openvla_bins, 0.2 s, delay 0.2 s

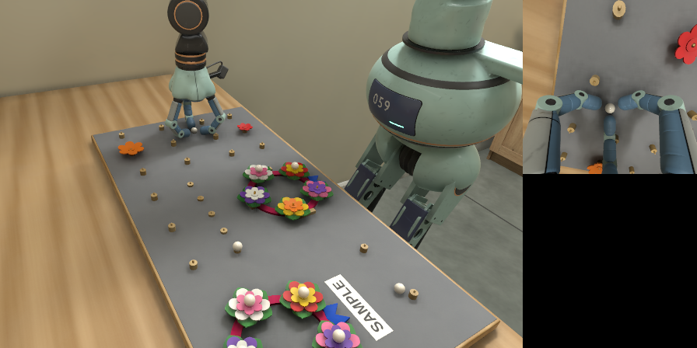R -147 -90 862, -6 83 56, 37 54 -76, 26, tips 0 -21 132, 18 10 132, -18 10 132. Base. Camera 437, 5 -83 -56

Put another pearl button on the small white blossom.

128 128 128 128 128 128 30 128 133 128 124 126 128 131 127 128 128 128 128
